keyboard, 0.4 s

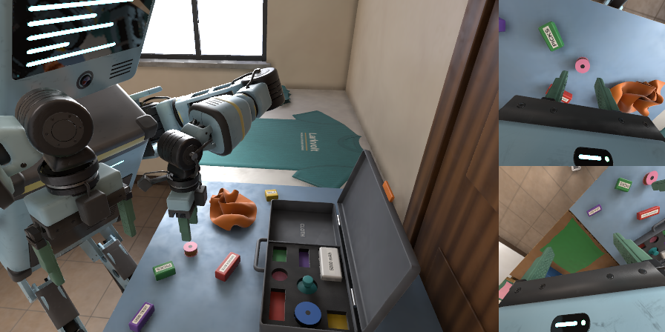R -233 361 371, 0 100 0, 59 0 81, 110. L -143 520 609, 0 100 1, 11 -1 99, 50. Base. Camera 603, 0 50 87, 100 0 0

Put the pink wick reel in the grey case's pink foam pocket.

L> a3 f45
